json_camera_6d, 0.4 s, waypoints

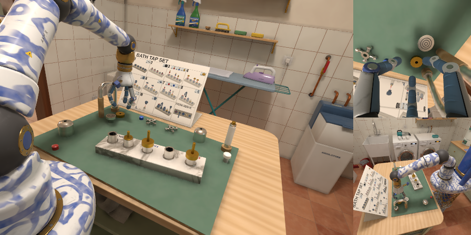R -238 -63 862, -18 88 44, -82 -38 42, 52, tips 0 -34 147, 29 17 147, -29 17 147. Base. Camera 440, 13 -89 -44
{"arm": {"position": [-0.238, -0.063, 0.862], "rotation": [-0.538, 0.292, -0.790, -0.824, -0.379, 0.421], "gripper": 0.052, "thumb": [0.000, -0.034, 0.147], "index": [0.029, 0.017, 0.147], "middle": [-0.029, 0.017, 0.147]}, "base": [0.000, 0.000, 0.000]}

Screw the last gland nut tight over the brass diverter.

{"arm": {"position": [-0.253, -0.059, 0.888], "rotation": [-0.386, 0.361, -0.849, -0.903, -0.335, 0.268], "gripper": 0.052, "thumb": [0.000, -0.034, 0.147], "index": [0.029, 0.017, 0.146], "middle": [-0.029, 0.017, 0.147]}, "base": [0.000, 0.000, 0.000]}
